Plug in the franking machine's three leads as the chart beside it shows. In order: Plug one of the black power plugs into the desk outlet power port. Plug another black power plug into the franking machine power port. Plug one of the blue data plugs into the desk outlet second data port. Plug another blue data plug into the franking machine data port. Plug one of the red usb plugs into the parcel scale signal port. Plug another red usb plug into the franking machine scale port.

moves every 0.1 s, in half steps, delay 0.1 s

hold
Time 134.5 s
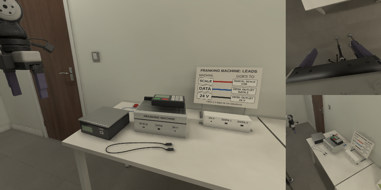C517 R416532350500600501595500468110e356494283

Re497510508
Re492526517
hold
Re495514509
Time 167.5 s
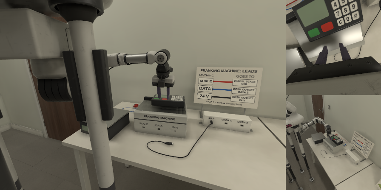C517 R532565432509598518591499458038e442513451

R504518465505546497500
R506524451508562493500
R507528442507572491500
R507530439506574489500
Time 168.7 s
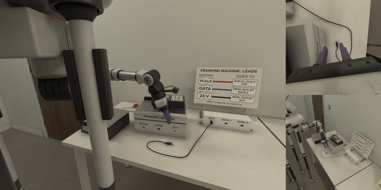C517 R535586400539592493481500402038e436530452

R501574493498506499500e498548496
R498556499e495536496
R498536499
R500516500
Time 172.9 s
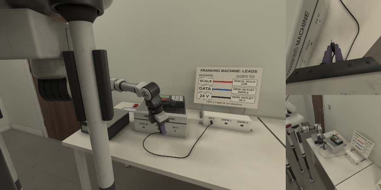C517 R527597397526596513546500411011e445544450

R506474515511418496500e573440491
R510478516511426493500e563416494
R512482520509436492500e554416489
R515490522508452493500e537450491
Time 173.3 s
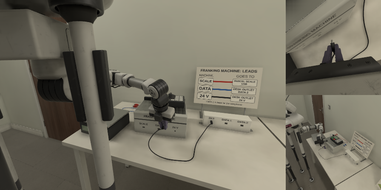C517 R528592400516594531586503449011e458534449

R519500525507468495500
R517504524504484495500
R512506517
R505504509
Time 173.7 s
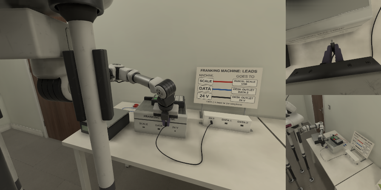C517 R532591405510592539596500473011e464528447

R503502502500500500500
R500500500
hold
hold
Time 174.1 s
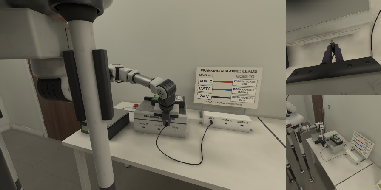C517 R533592406511591539596500474011e463528447

hold
R506508499
R511518496
R519534492
R526546490
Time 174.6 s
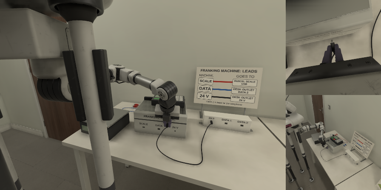C517 R534594406511591539596500474011e464529447

R529552490
R529550490
R522540492
R514526496
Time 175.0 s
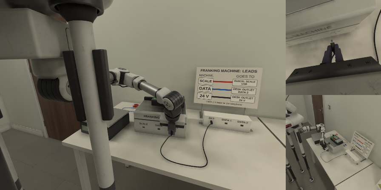C517 R540605404510591539596500474011e470534444

R505512497
hold
hold
hold
hold
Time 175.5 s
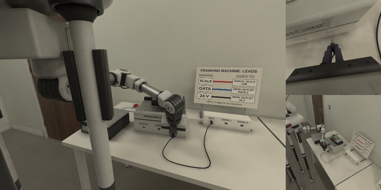C517 R541607403511591539596500473011e472536443

R505500504
R508498506
R513498510
R514498514
R512500517
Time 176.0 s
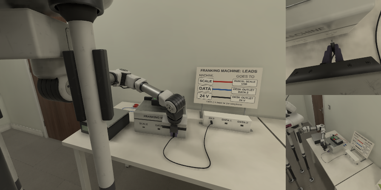C517 R542607404511592539596500473011e472536443

R508500516
R504500514e493508502
R506498512e492506504
R504500511
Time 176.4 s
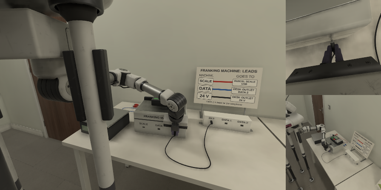C517 R544607407511592539596500473011e472536443

R504500511
hold
hold
R504500514504498498500
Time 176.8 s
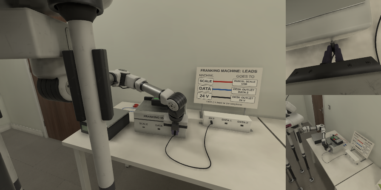C517 R544606408510592538596500473011e471536444

R505500517505498497500
R507500521508498496500
R507500521511498496500
R507500521507502498500
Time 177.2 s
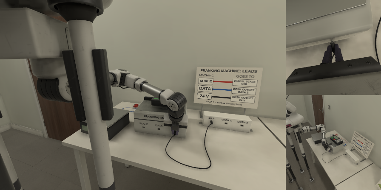C517 R545607409511591539597500474011e471536444

R504500514500504500500
R504500514494500501500
R504500514494496501500
R504500514501496498500
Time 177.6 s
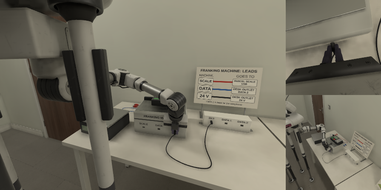C517 R545606410511592538596500473011e470536444

R504500514510500497500
hold
hold
R504500508
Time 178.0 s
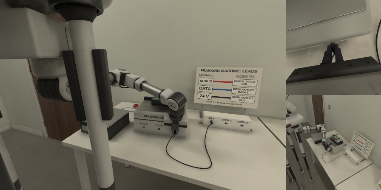C517 R545606410511592539596500473011e471535444

R503500505501500498500
R502500501
R500500497500500500500
hold
hold
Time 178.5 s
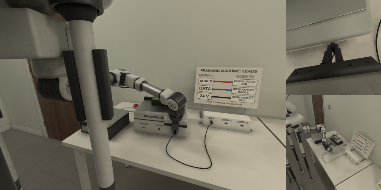C517 R545606410511592539596500474011e471535444

R500500500
R502500501500500500521
hold
hold
hold
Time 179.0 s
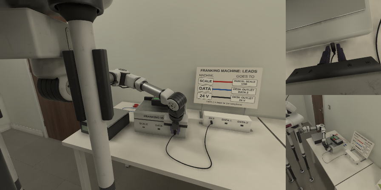C517 R545606410511592539596500474028e471535444

hold
hold
R498494499
R498486499
R500472500
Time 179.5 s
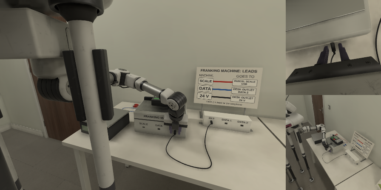C517 R545606410511592539596500473032e471535444

R500458500500500500506
R500434497
R498414499
R499396504e488452506
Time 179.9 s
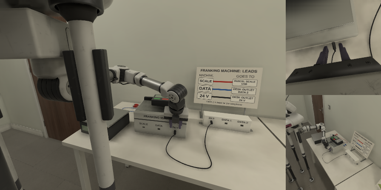C517 R545595409511592539596500473038e470530444

R498392516496500502540e481440505
R497406539492500504540e463444511
R496426566489498504540
R492450593485498503533
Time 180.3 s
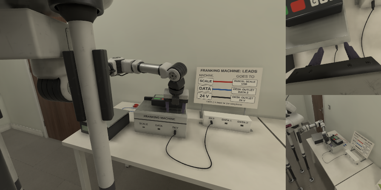C517 R544574414510593535596500473074e466519446

R492460613481500505500
R491464621481500505500
R491466621482500506500
R492474623482500506500e471510508
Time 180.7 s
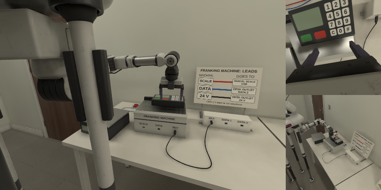C517 R542566437507597523596500474100e453516449

R492482629481500505500
R494500630481500505500
R494514627481500505500
R496532609483500505500
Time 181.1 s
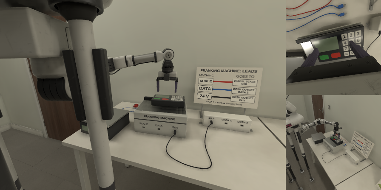C517 R541563464503600509596500474100e450518450

R496544586489500504500
R498558554493500502500
R498566529
R499570512
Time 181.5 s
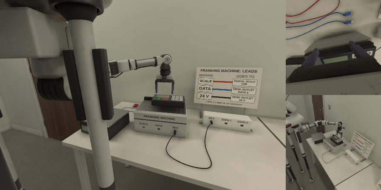C517 R540573480500600500596499474100e455523450

R500568503502500501500
R501562498
R501552498
R500536500
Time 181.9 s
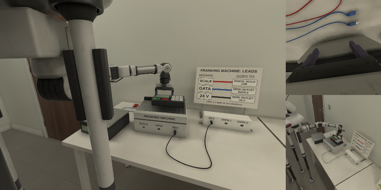C517 R540586481500600500596500474100e455529450

R500524500
hold
hold
hold
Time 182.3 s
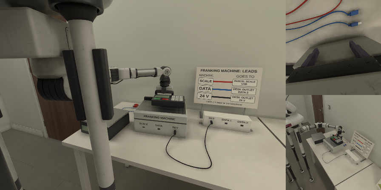C517 R540590481500600500596500474100e455532450

R498500496
R497500490
R495500483
R493500479
R493500477
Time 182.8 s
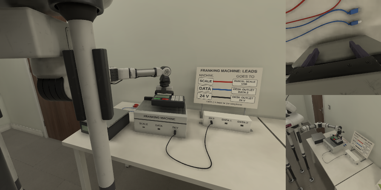C517 R539590479500600500596500474100e454532450

R494500475
R493500467
R489500456e485512503
R488500447
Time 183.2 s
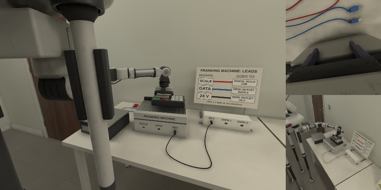C517 R538590478500600502597500474099e451532451

R490500441
R494502434
R494502437
R495504435
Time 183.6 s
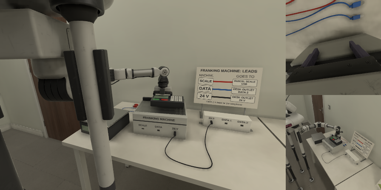C517 R536590474500600502597500476100e447533451

R494496449497504500500
R493496454
R492494453
R493494451
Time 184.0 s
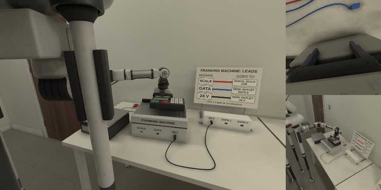C517 R535591466500600501597500475100e445534451

R493492451
R493492454
R492492453
R492492453
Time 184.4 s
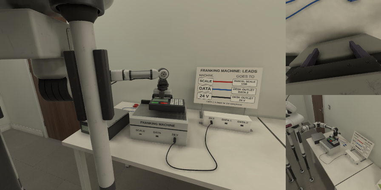C517 R533591460500600501597500475100e443534452

R492490453
R493490454
R492490455
R492490455
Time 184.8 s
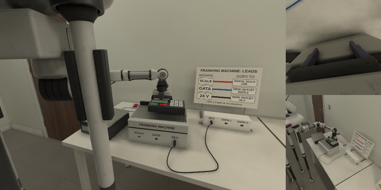C517 R532591454500600501597500475100e441535452

R492490455
R492490453
R492490453
R492490453
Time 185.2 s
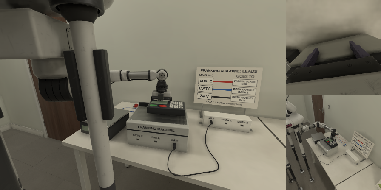C517 R530591449500600501597500476100e440535452

R492490455
R492490455
R492490455
R492490453
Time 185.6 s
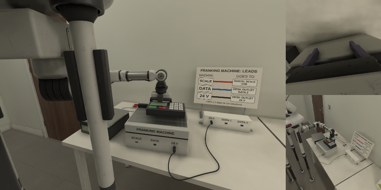C517 R529592443500600501597500476100e439535452

R492490453e500504500
R490490454e500504500
R492490455e500504500
R492490455
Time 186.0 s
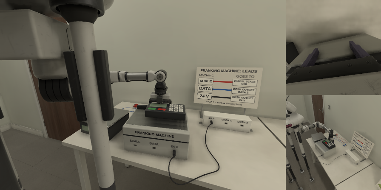C517 R527592438500600500597500476100e438536452

R492490455
R490490454
R491490457
R493490461
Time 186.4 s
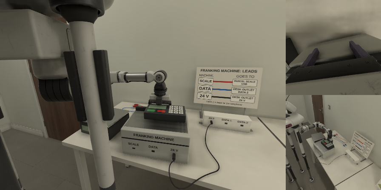C517 R526592432500600501597500476100e438536452

R495490471
R497490478
R498490480
hold
hold
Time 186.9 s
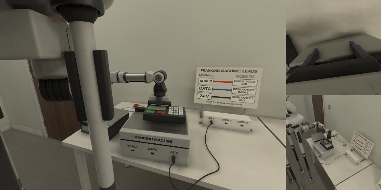C517 R525592429500600500597500476100e438536452

R500490484
R500488490
R503480500500504500500
R505468509500504500460
R506446515498504499460
R505430517498502499460
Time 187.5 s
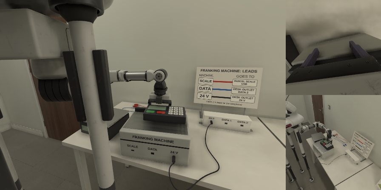C517 R526588430500600500597500475100e438534452

R505414509497496500500
R505412504495488503500
R508428499489474507460e515444497
R510450497484458510467e518454496
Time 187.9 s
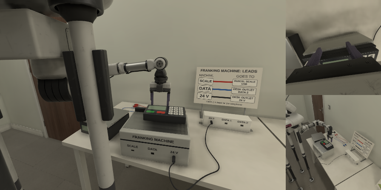C517 R527572432499600498597500478071e439526452

R512472497478444515500e521474496
R517488495474436517500
R518496496474430520500
R518492499477426523500
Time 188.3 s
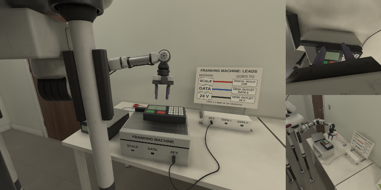C517 R529565431494598481599509514044e444520451

R520492500479426524500
R522494502479428527500
R522498505481428528500
R524500509482426529500
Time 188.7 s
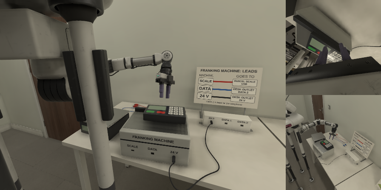C517 R533563431493592461576530558038e448520451

R524504511484426530500
R524508514485428532500
R526510515485430532500
R526512518485428532500
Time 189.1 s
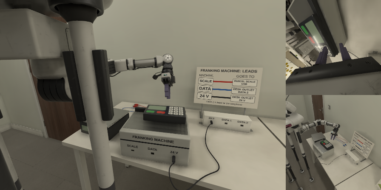C517 R538564434498585447529551581038e451521450

R528512519485428532500
R527510524487430533500
R530508526488430531500
R530510529486430530500e502508501
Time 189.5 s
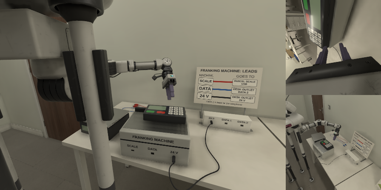C517 R544566438508579439474561575038e452522450

R530510534486430530500e494512501
R528510535484430530500e494506501
R530508539484428530500e493492499
R531510542484428530500e496490499
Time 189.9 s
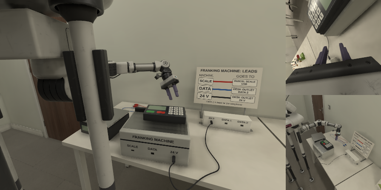C517 R550568445523575438430557543038e452523450

R530510546483428528500e494492501
R528514548483428525500e493494502
R528520552483426525500e490500503
R529522554480424525500e494496501
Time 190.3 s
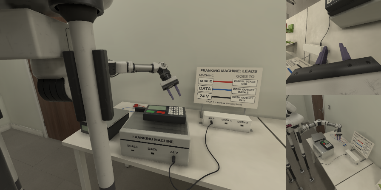C517 R556570454539574444410543494038e451522450

R527524557478424521500
R526524561478426518500
R523524564478424515500
R525522565477424513500
